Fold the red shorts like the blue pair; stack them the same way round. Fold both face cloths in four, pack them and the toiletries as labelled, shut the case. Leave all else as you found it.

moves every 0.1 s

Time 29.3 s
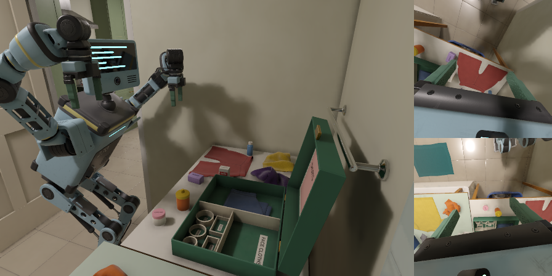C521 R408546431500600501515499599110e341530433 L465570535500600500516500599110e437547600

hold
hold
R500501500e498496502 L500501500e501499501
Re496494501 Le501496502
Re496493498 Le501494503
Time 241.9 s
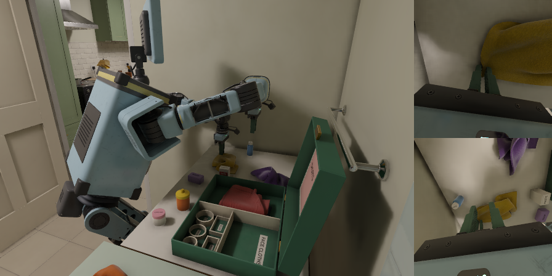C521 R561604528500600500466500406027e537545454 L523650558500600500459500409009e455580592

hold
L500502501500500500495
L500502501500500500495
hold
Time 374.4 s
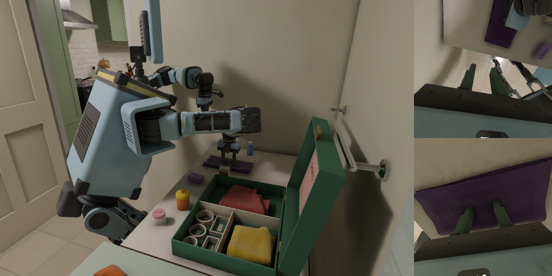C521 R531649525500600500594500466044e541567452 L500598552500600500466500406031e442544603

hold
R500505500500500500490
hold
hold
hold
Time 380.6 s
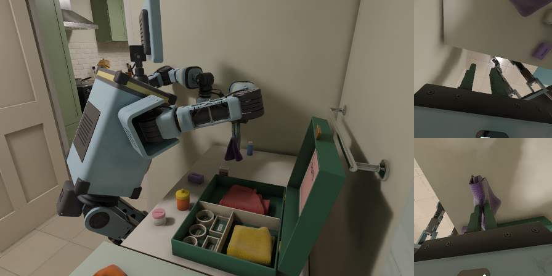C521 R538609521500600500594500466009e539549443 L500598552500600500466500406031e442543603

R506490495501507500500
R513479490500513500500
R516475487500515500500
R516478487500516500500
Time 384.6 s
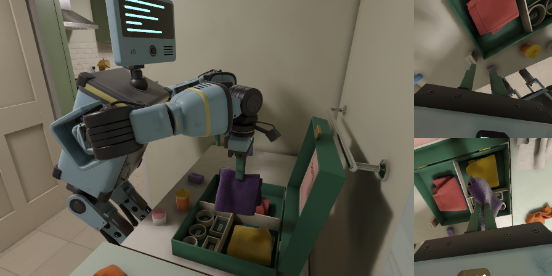C521 R526590390501600500466500406008e457543355 L518598468500600500410500457031e513544545

B500500493
hold
hold
hold
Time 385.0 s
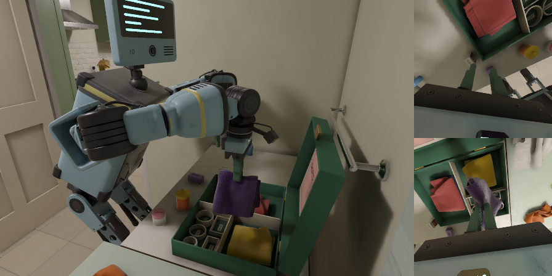C521 R525590389500600500465500406008e455543355 L518598467500600500409500458031e514544544

hold
hold
hold
hold
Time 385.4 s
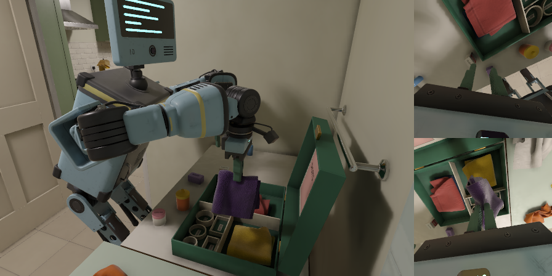C521 R525590389500600500465500406008e455543355 L518598467500600500409500458031e514544544

hold
hold
hold
hold
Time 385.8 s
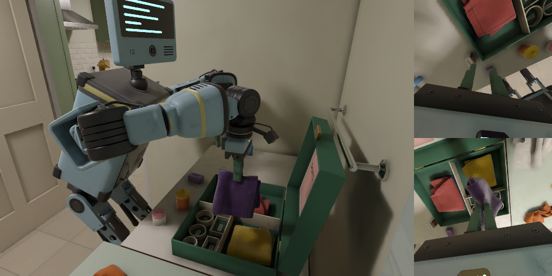C521 R525590389500600500465500406008e455543355 L518598467500600500409500458031e514544544

hold
hold
hold
hold
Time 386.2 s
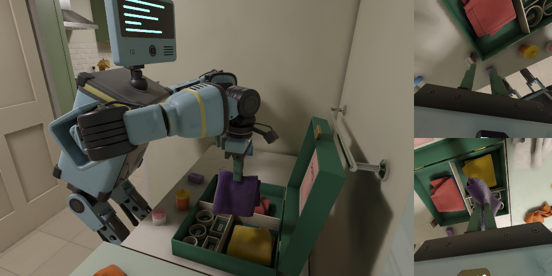C521 R525590389500600500465500406008e455543355 L518598467500600500409500458031e514544544

hold
hold
hold
hold
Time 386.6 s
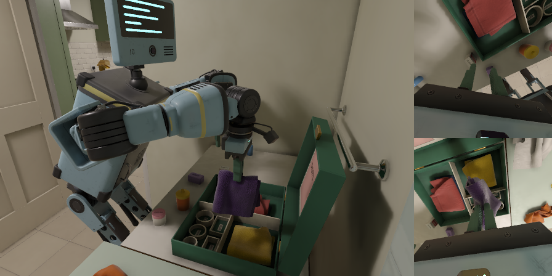C521 R525590389500600500465500406008e455543355 L518598467500600500409500458031e514544544

hold
hold
hold
hold
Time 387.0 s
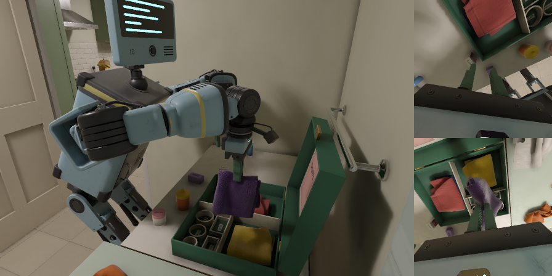C521 R525590389500600500465500406008e455543355 L518598467500600500409500458031e514544544

hold
hold
hold
hold
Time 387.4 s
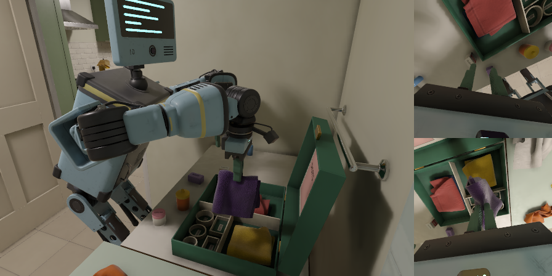C521 R525590389500600500465500406008e455543355 L518598467500600500409500458031e514544544

hold
hold
hold
R504501485497500501500
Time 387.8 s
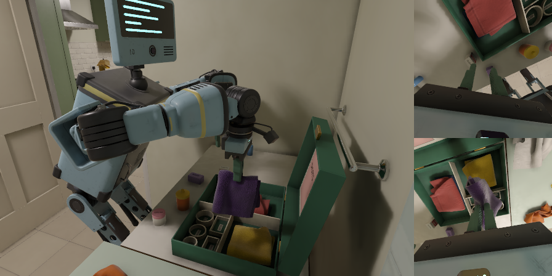C521 R525590389500600500465500406008e455543355 L518598467500600500409500458031e514544544

R507502470494500503500
R508504465492501503500
R507506467492501503500
R504506468492500503500
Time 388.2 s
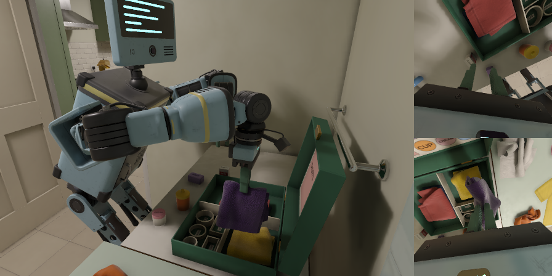C521 R528591375496599490465490407008e457544355 L518598467500600500409500458031e514544544

R502506470492500503500
R498507471491500503500
R495508473491500503500
R493509473492500502500e494500496
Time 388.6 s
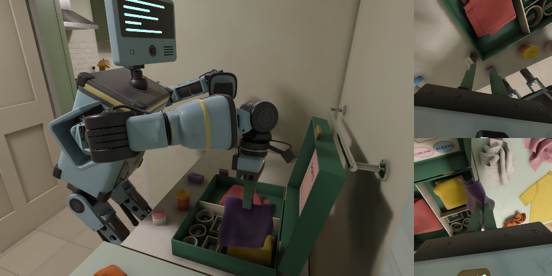C521 R528594363492597478466477409008e457545355 L518598467500600500409500458031e514544544

R490510472492500503500
R489511472492500503500
R490514474492500503500
R492515479492500503500
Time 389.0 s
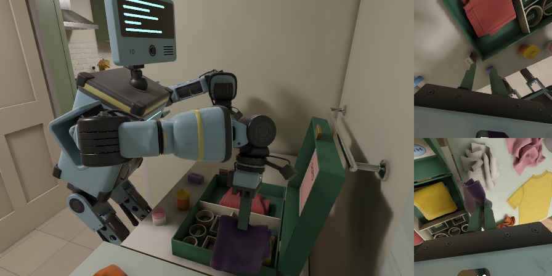C521 R524599351488594467467465412008e454547353 L518598467500600500409500458031e514543544

R495515485491500503500
R497517492492500503500
R499518499493500503500
R500520502493500503500
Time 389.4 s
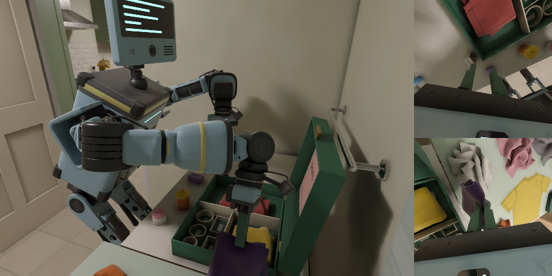C521 R522607346484589457469454417007e456549353 L518598467500600500409500458031e514543544

R502520504493500502500
R502519505493500502500
R502517507494500503500
R504513510495500502500e513500510
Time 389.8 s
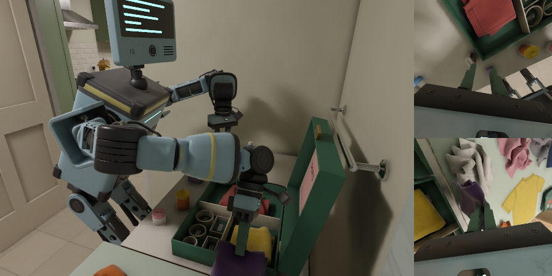C521 R523615349481583448471445422007e461552355 L518598467500600500409500458031e514543544

R505510514495500502500
R507508519495500502500
R509508522495500502500
R509508524495500502500
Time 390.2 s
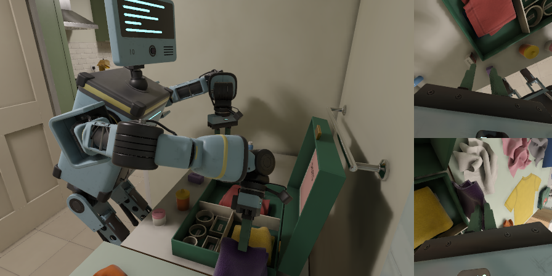C521 R526619357479579443473439426007e468553362 L518598467500600500409500458031e514544544

R509507524496500502500
R509507523
R509508523499500500500
R508508523
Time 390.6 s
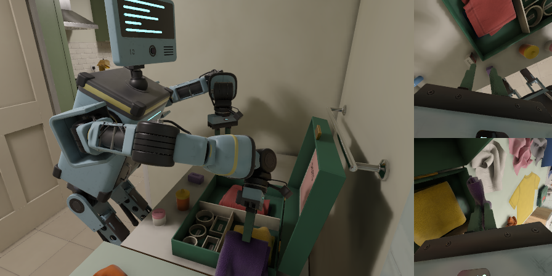C521 R530623367478577440474436428007e475555369 L518598467500600500409500458031e514544544

R508508523
R509507523
R508507521
R505504513
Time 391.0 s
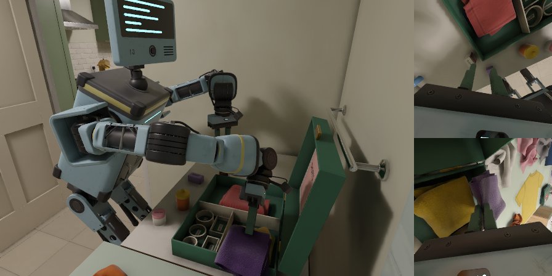C521 R533626377478577440474436428007e481558376 L518598467500600500409500458031e514544544

hold
hold
hold
hold
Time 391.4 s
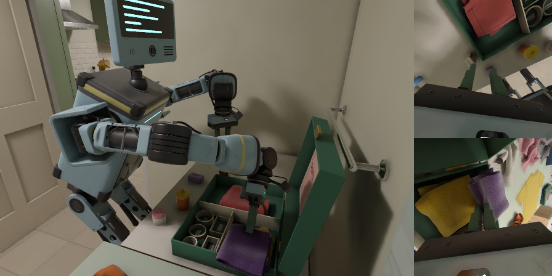C521 R534627378478577440473436428007e481558376 L518598467500600500409500458031e514544544

hold
hold
hold
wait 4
R503503506
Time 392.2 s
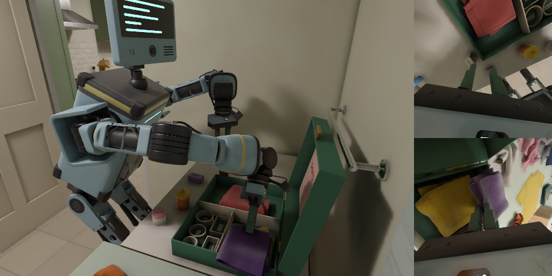C521 R534627378478577440473436428007e481558376 L518598467500600500409500458031e514544544

R506505512
R507506514
R506506513
R505507513
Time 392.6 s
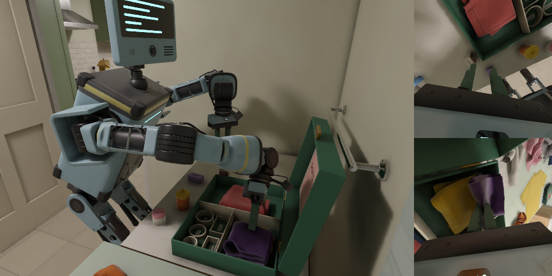C521 R537629384478577440473436428007e485560381 L518598467500600500409500458031e514544544

R505507512
R505506512
R505506512
R504507512
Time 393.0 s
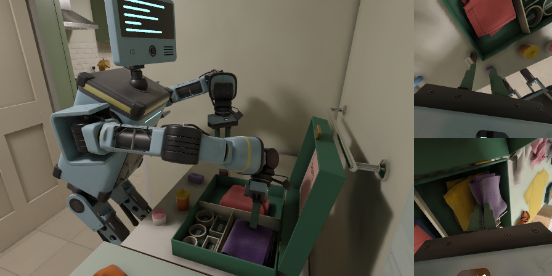C521 R539632390478577440473436428007e487563386 L518598467500600500409500458031e514544544

R504508511
R504507511
R504506510
R502504506
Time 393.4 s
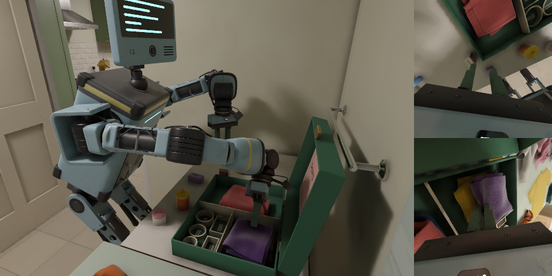C521 R540635394478577440474436428007e489566390 L518598467500600500409500458031e514544544

R501502502
hold
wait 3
R500499500
hold
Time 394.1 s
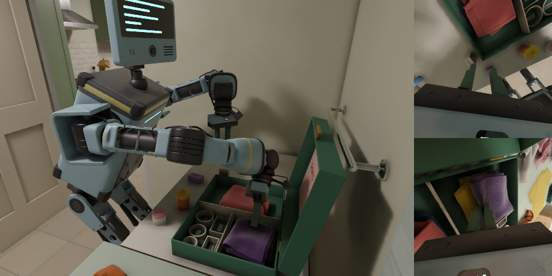C521 R540635394478577440473436428007e490566391 L518598467500600500409500458031e514544544

R501499500
hold
R500500500
hold
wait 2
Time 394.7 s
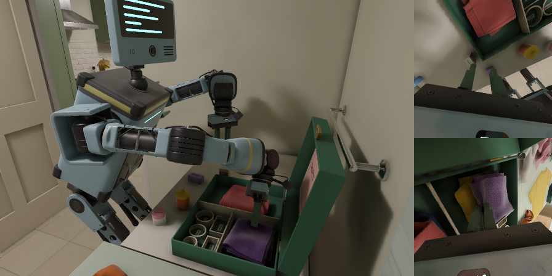C521 R540635394478577440473436428007e490566391 L518598467500600500409500458031e514544544

R501501501497500501500
R501502502495500502515
R501500503496500502500
R501497504
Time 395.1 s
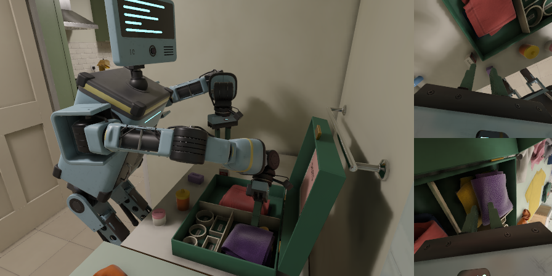C521 R541635395476573436475432431022e491567394 L518598467500600500409500458031e514544544

R503493508502500499500
R505488513505500498500
R506483515505500498500
R505480514506500498504
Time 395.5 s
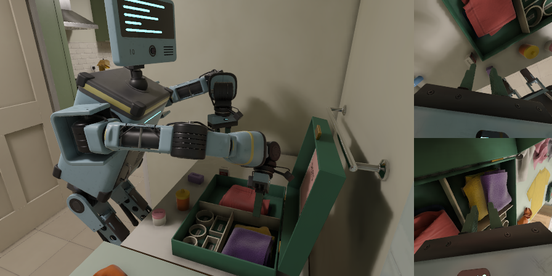C521 R543630401478578441473437427022e491564395 L518598467500600500409500458031e514544544

R502479509510498497500
R498477502513497496500e489478476
R493476498514497496500
R490476497515497496504
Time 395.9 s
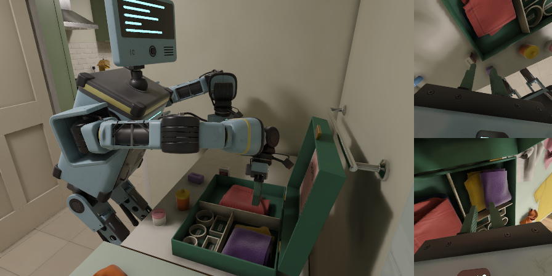C521 R541620402485589456474453415030e487556386 L518598467500600500409500458031e514544544

R489478496515497497500
R489480495515496497500
R488484494513495497500
R487487492511493497505
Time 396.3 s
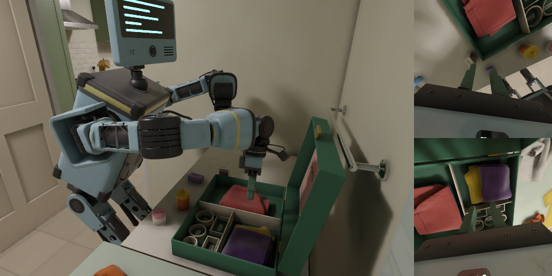C521 R536611399492596475479473406035e477552372 L518598467500600500409500458031e514544544

R485488491510492498500
R484489491510492498500
R482491490510491498500
R481492488510491498505
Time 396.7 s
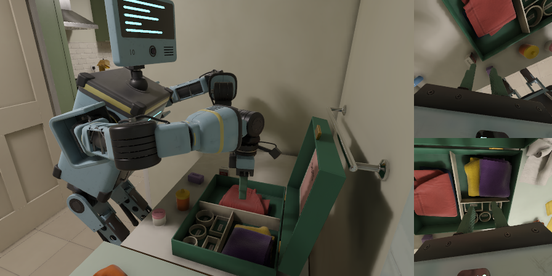C521 R529607395497599489491489401040e466552360 L518598467500600500409500458031e514544544

R480494487510492498500
R480496488509493498500
R487498492506495499500
hold
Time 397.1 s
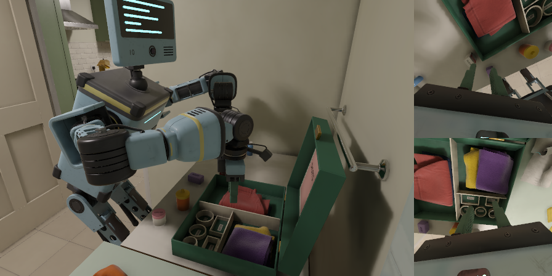C521 R522605390500600500500500400040e455554351 L518598467500600500409500458031e514544544

hold
hold
R505509491500505500497
R509516482500510500500
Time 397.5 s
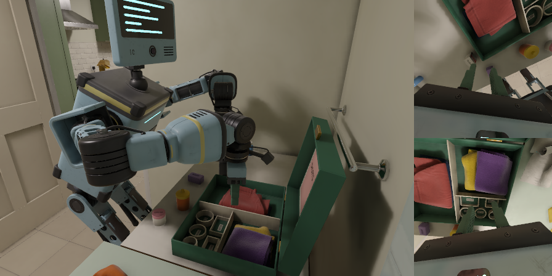C521 R524608388500600500495500400037e455555351 L518598467500600500409500458031e514544544

R511519479500512500500
R511519479500512500500
R511519479500511500500
R511518479500511500497
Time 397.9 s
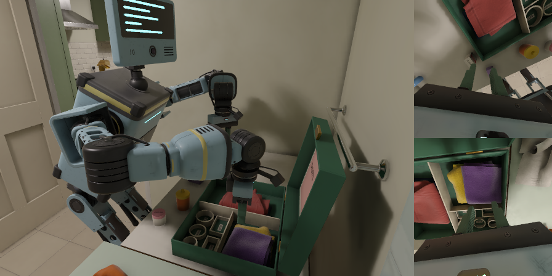C521 R529616379500600500477500403034e456558351 L518598467500600500409500458031e514544544

R511518479500511500500e504503502
R510517480499511500500e503502502
R506510488499507500500e502505501
R502504496e500503500
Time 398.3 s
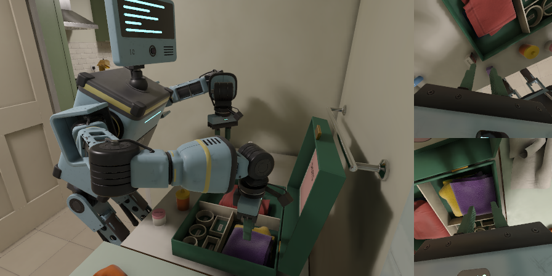C521 R532622372499600500465500406034e457561352 L518598467500600500409500458031e514544544

R501499500500500499500
hold
R500501501500500500488
R501509508
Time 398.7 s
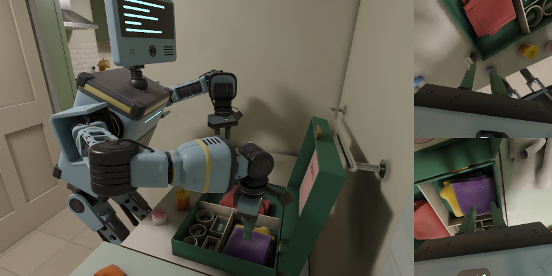C521 R532622373500600500465500406024e457560352 L518598467500600500409500458031e514544544

R503517516500500500481
R504519518
R504518516500500500489
R503517511
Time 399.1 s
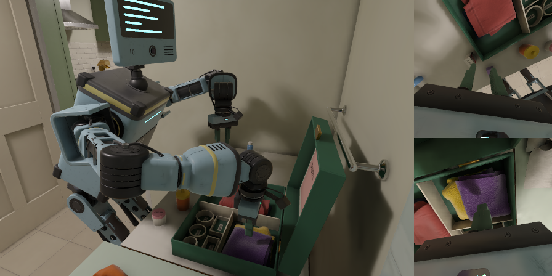C521 R534630380500600500465500406000e461563354 L518598467500600500409500458031e514544544

R501516507
R501515504
R501514502
R500514500
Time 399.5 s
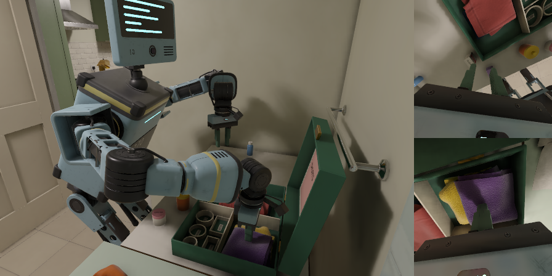C521 R534637381500600500465500406000e462566355 L518598467500600500409500458031e514544544

R500512500
R500509500
R500506500
R501504502
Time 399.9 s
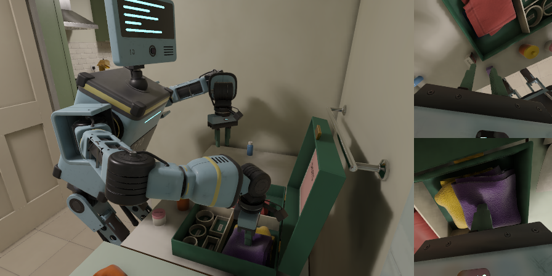C521 R534641381500600500465500406000e463568355 L518598467500600500409500458031e514544544

R501502503
R502501505
R503500507
R503500509
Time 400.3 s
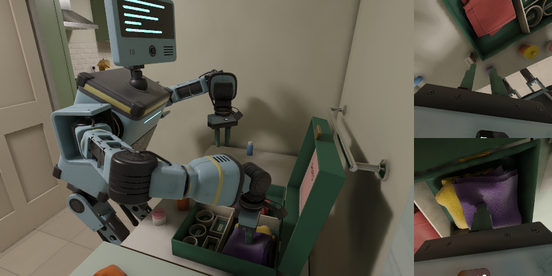C521 R535641384500600500465500406000e464568356 L518598467500600500409500458031e514544544

R503501509
R502501506
hold
hold
hold
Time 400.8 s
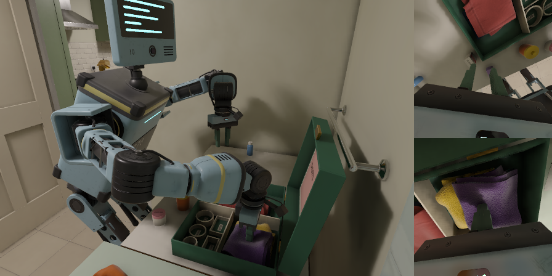C521 R536641386500600500465500406000e465568357 L518598467500600500409500458031e514544544

R500491500
R500481500
R500476500e498487499
R499476500500500500510e498487499
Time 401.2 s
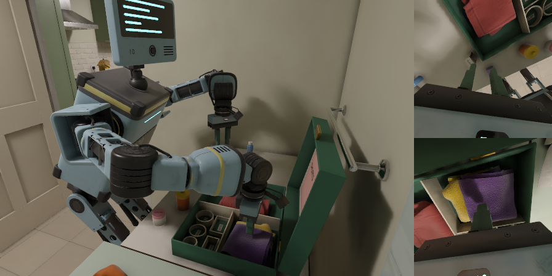C521 R536632386500600500465500406000e464565357 L518598467500600500409500458031e514543544

R493475502500500500508e494487496
R484475506500500501513
R474473510
R466474514500500500513
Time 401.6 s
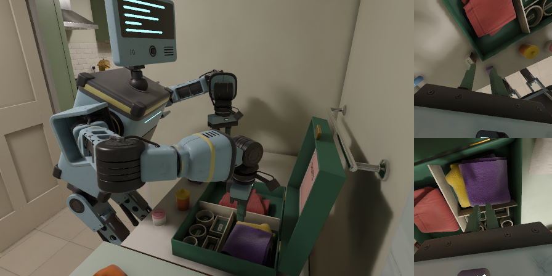C521 R527621389500600500465500406019e460560353 L518598467500600500409500458031e514544544

R463479515
R463484515500500500509
R465491514
R468495513501500501508
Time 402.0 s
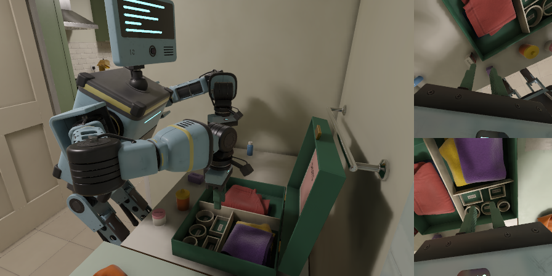C521 R511615395501600499465500406035e450557348 L518598467500600500409500458031e514544544

R470498512e486498494
R471498513500500501508e488496495
R471499513
R472500512
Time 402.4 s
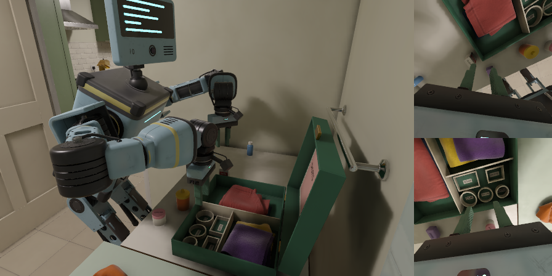C521 R498614400500600499465500406045e444557345 L518598467500600500409500458031e514543544

R483500507
hold
R500500500
hold
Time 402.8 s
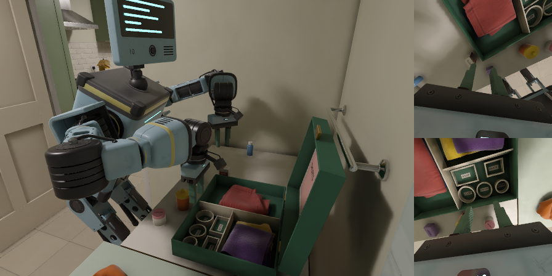C521 R496614401500600500465500406045e443557344 L518598467500600500409500458031e514543544

B500500501
B500500507
B500500517
B500500530
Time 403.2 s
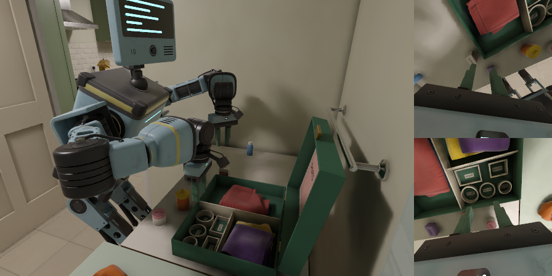C521 R499614405500600500469500405045e446557345 L519598471500600500411500455031e512543546

B500500541
B500500552
B500500561
B501500568
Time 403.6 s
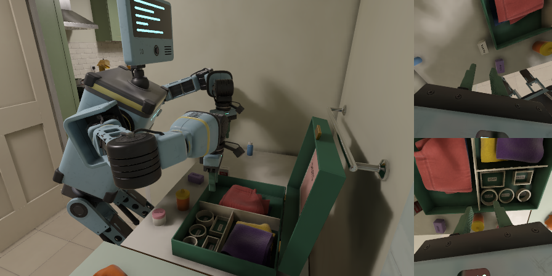C521 R511614421500600500485500401045e467557353 L520598490500600500420500441031e502543562

B501500572
B500500575
B500500576
B500500574
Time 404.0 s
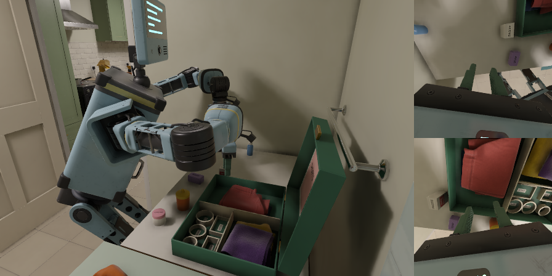C521 R523614447500600500508500400045e496557370 L516598515500600500435500424031e483543581

B500500571
B500499566
B500499559
B500500549
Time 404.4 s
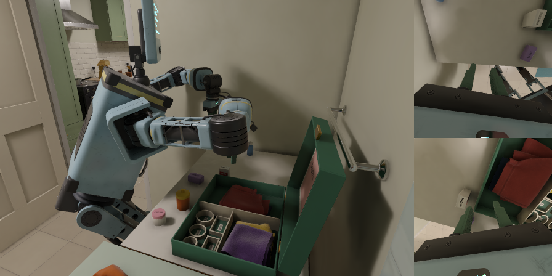C521 R529614470500600500527500404045e518557390 L509598536500600500451500413031e462543595

B501500538
B501500527
B500500515
hold
